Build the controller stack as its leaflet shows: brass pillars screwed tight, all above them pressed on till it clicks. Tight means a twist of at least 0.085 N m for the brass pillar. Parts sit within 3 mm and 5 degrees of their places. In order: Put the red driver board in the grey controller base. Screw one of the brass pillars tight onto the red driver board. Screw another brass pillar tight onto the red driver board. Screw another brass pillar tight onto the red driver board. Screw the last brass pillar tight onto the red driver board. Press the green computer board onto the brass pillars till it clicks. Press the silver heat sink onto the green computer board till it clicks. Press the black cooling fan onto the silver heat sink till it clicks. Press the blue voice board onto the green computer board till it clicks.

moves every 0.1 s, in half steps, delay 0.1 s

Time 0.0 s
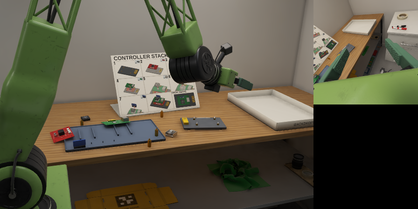C519 R562564502561537570575500434104e468440442

hold
B498500503
B494500511
B488500522
B482500533
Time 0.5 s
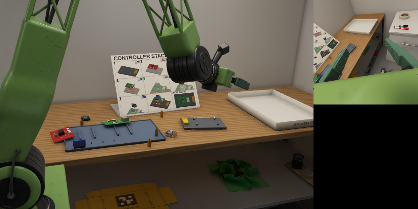C519 R558564506559537571577500436104e467440443

B476501542
B470502551
B465503559
B462506566
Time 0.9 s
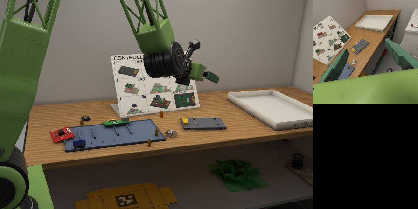C519 R534564523549537579585500447104e454440448

B459508571
B457510574
B456514576
B457516578
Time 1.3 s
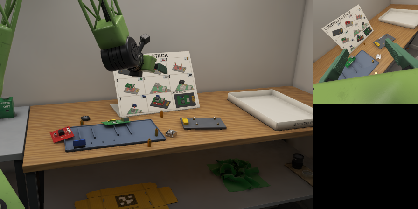C519 R490564547530537588594500467104e429440455

B459518577
B461520574
B464521570
B469521564
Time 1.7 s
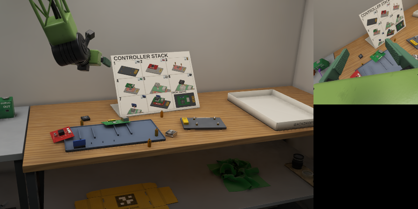C519 R436564565509537592600500490104e399440461

B474520557
B479518550
B483515541
B488512531
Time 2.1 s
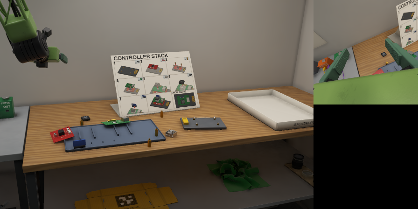C519 R395564572493537593600500507104e374440463

B493508521
B496504510
hold
hold
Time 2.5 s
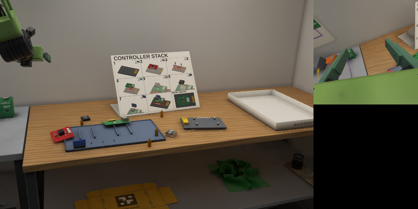C519 R382564574488537592599500512104e365440464

hold
hold
hold
R502508498498486491460
R503518495496472481460
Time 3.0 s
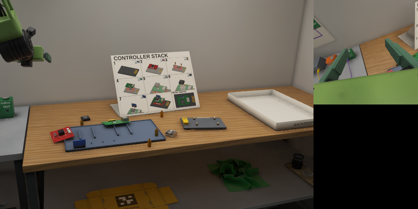C519 R382564574488537592599500512104e365440464

R506526493493460474460
R504530493493452468460
R506534491493448464461
R506534489493444464500
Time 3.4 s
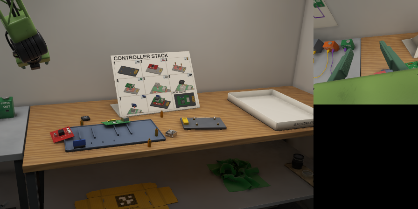C519 R383569572471545584590483540067e371442467

R506534489494442462500
R508536490494440460500
R506534489492438460500
R509532488493436458500
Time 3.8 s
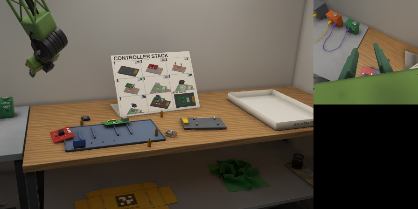C519 R384577570453560565556463574042e378445472

R508534490493434458500
R509534488493434458500
R509534488493432458500
R511534488491430457500
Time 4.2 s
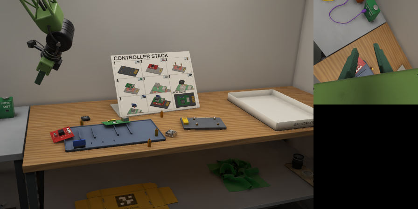C519 R387584567450579537500458591042e379447479

R511534488491430457500
R513532488491428457500
R513532488488428459500
R512532490486428460500
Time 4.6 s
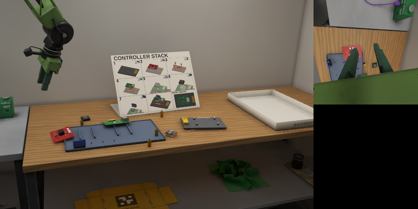C519 R389591565467594508441473576042e375450486

R513530488484426460500
R513530488482426461500
R512530490481426463500
R512530490479426465500
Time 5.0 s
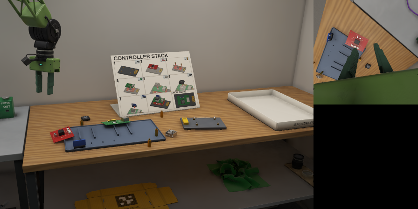C519 R393598562498599486406503533042e368453495

R512526490479426465500
R512528492476426466500
R512528490474426470500
R512528492473426472500
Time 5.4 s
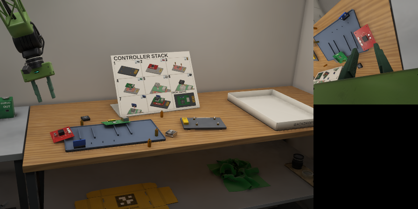C519 R396604561533592480407528475042e360456503

R512528492473424474500
R510528492470424475500
R510530492470426477500
R510530492470428479500
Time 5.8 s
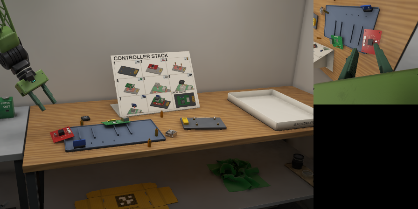C519 R399610560560579489444532424042e354460510

R509530494471428482500
R509530496472430486500
R511530494472432488500
R511532496473434490500
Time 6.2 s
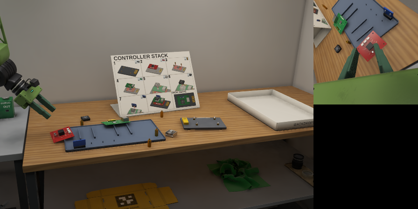C519 R401617559571570509497516401042e352463516

R509534498477442493500
R510536500485460495500
R510532502494478499500
R506516501
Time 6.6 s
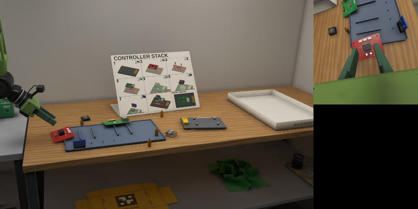C519 R404625558567569527539498408042e358467520

R502502498500498500500
R500500500
hold
hold
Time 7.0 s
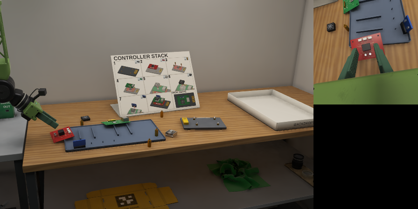C519 R404627558566569529542497410042e359469522

hold
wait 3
R502500500
hold
hold
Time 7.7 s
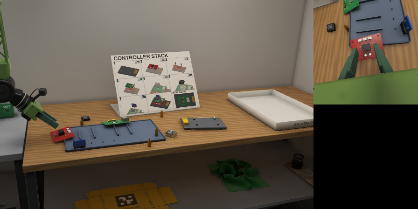C519 R405627558566569529542498409042e360469522

hold
R509512506
R518524510
R520534510
R515534507
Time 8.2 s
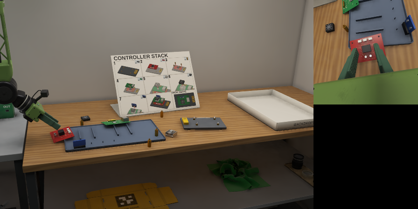C519 R407630560566569529542498409042e362471525

R511532506
R509526504
R506512501502500500500
R502504500
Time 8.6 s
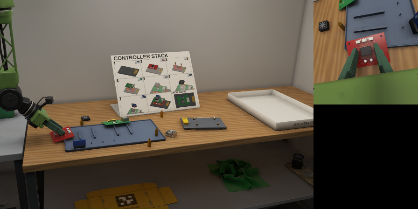C519 R409636561566569529542498409042e365477531

hold
hold
R500502500500500500476
hold
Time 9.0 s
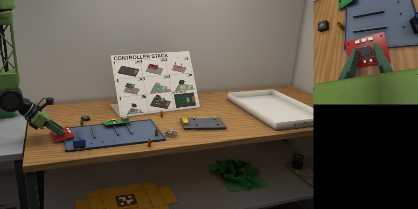C519 R410637561566569529542498409042e366478531

hold
hold
hold
hold
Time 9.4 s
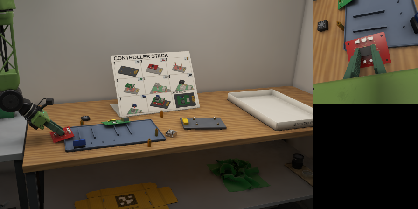C519 R410637561566569529542498409027e366478532

R500496500
R500480500
R500462500
R500456500
R500462500
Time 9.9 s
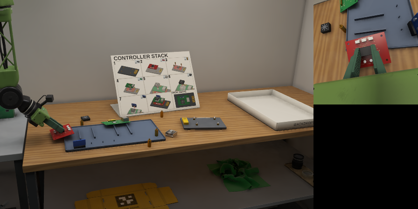C519 R410632561566569529542498409027e365474528

R500478500
R500492500
hold
hold
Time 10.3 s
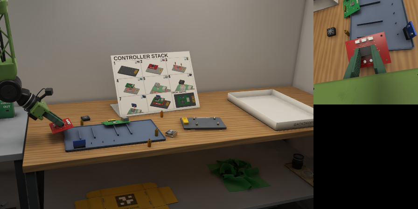C519 R410627561566569529542498409027e364470522

B501499499
B506493494
B515483485
B526472474
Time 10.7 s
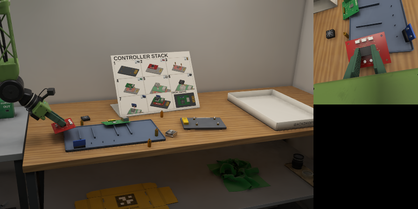C519 R414627561567569529541498409027e366470523

B533464467
B537461464
B537464466
B533470471
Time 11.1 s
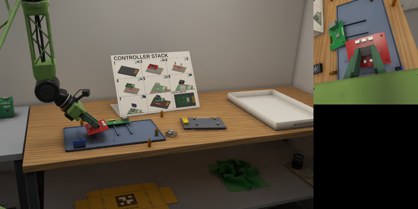C519 R450627559569569522532498405027e396470525

B524479478
B512490488
hold
hold
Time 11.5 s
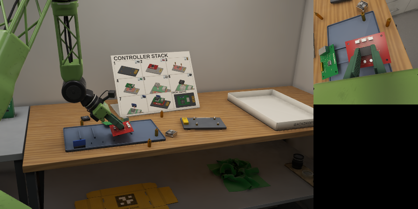C519 R470627557570569518526498404027e418470526

hold
hold
hold
R504500501
R522500511497496505500
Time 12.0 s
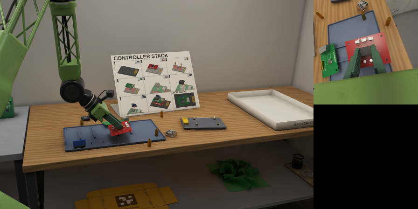C519 R469627557570569518526498404027e417470526

R544500522494490511500
R571498533490484516500
R589498543488478520500
R600498548489472522500
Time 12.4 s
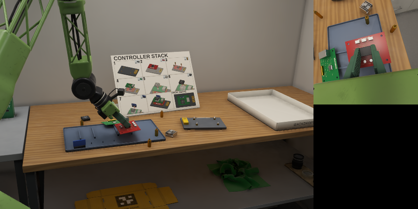C519 R479627561564575519533495406027e425469522

R602496550492466521500
R602496550492462519500
R602496550495458515500
R604496551499454514500
